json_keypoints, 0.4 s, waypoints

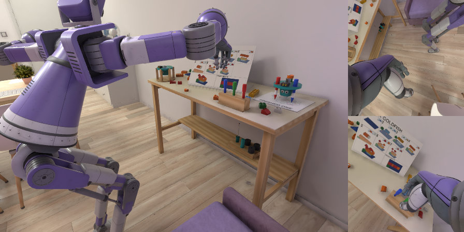R 621 -288 974, -5 1 -100, 100 -2 -5, 26, tips 15 27 124, 24 67 125, 6 67 125, -10 40 66. L 143 522 931, -27 39 -88, -54 70 47, 40, tips 15 -19 124, 24 -74 126, 6 -74 125, -10 -40 66. Base. Camera -202 -823 1168, 61 66 -43, 71 -70 -6
{"right": {"points": [627.8, -288.9, 1093.9, 598.5, -287.4, 975.3, 644.2, -288.5, 972.8], "thumb": [15.3, 26.6, 124.4], "index": [23.6, 67.4, 125.0], "middle": [6.5, 67.4, 125.1], "ring": [-10.0, 40.1, 65.6]}, "left": {"points": [175.4, 474.9, 1036.9, 127.3, 543.0, 945.6, 159.6, 501.3, 917.1], "thumb": [15.2, -19.3, 124.1], "index": [23.8, -74.3, 125.5], "middle": [6.4, -74.3, 125.4], "ring": [-10.0, -39.9, 66.3]}, "base": [0.0, 0.0, 0.000]}

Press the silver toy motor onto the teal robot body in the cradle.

{"right": {"points": [680.6, -285.4, 1065.1, 657.3, -284.6, 945.2, 703.3, -287.1, 945.0], "thumb": [15.2, 26.4, 124.5], "index": [23.9, 67.7, 125.7], "middle": [6.4, 67.7, 125.4], "ring": [-10.0, 39.9, 65.5]}, "left": {"points": [176.2, 475.4, 1036.2, 128.1, 543.4, 944.8, 160.4, 501.9, 916.5], "thumb": [15.4, -19.3, 124.1], "middle": [6.5, -73.9, 125.3]}, "base": [0.4, 0.2, 0.000]}
